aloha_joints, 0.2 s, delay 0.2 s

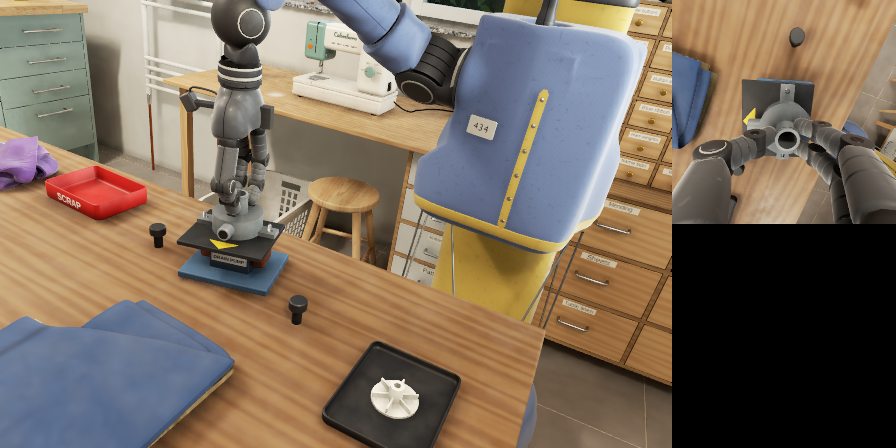R joints 134 34 -127 106 -74 32 -47, 732 -238 936, -4 -2 -100, -93 -36 4, 19, tips 0 -21 176, 15 21 177, -15 20 178. Torso joints 459. Camera 1272 257 1285, -77 -45 -46, -55 83 11
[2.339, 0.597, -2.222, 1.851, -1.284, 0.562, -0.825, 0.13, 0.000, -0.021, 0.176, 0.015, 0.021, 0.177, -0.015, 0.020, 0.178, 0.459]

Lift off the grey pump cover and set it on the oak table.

[2.379, 0.582, -2.220, 1.832, -1.307, 0.608, -0.843, 0.03, 0.000, -0.010, 0.172, 0.015, 0.013, 0.175, -0.015, 0.012, 0.175, 0.459]
